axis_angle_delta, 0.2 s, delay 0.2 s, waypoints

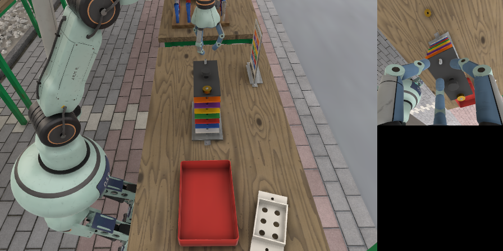R 429 309 289, 0 0 -100, 55 -84 0, 43, tips 0 -30 146, 25 15 147, -25 14 147. Base. Camera 406 -568 823, -5 68 -73, 100 1 -5

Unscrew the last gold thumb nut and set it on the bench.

position: -0.1 -4.9 2.0; rotation: 0.00 0.00 -1.00 22.0; thumb: 0.0 0.0 0.0; index: 0.0 -0.1 -0.1; middle: 0.0 0.0 0.0
base: 0.0 0.0 0.0
